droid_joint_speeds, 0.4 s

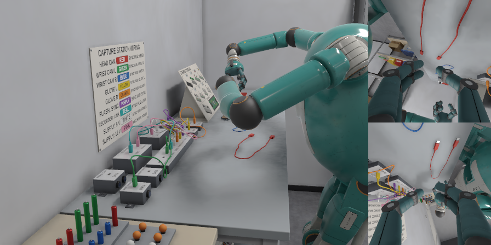R joints 67 91 -64 92 -33 77 16, 414 -308 1005, -12 74 -67, -97 7 25, 23, tips 0 -21 145, 12 19 147, -12 19 147. L joints 64 39 -57 109 -84 60 69, 334 -78 919, -27 -70 -66, 96 -13 -25, 24, tips 0 21 145, 12 -20 147, -12 -20 146. Torso joints 473. Base. Camera 197 1424 1275, 25 -94 -24, -97 -25 -3

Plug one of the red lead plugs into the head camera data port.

[0.00, 0.00, 0.00, 0.01, 0.00, 0.00, 0.00, 0.82, 0.000, 0.000, 0.000, 0.000, 0.000, 0.000, 0.000, 0.000, 0.000, 0.00, 0.00, 0.00, 0.01, 0.00, 0.00, 0.00, 0.81, 0.000, 0.000, 0.000, 0.000, 0.000, 0.000, 0.000, 0.000, 0.000, 0.000, 0.003, -0.160, -0.001]
